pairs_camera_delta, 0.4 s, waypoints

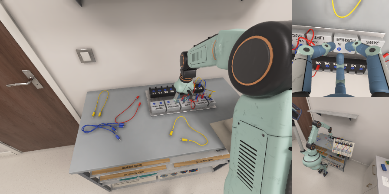R 192 12 707, 3 65 76, -96 -20 21, 22, tips 0 -20 145, 17 10 144, -15 9 145. Base. Camera 1523, 0 -68 -74

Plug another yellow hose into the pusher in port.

position x=-47 y=+129 z=-36 rotation rx=-1.1 ry=+3.4 rz=+6.0 grip=+5 thumb thumb_x=+0 thumb_y=-1 thumb_z=+2 index index_x=+2 index_y=+1 index_z=+2 middle middle_x=-4 middle_y=+2 middle_z=+2 | base forward=+0 left=+0 turn_left=+0.0
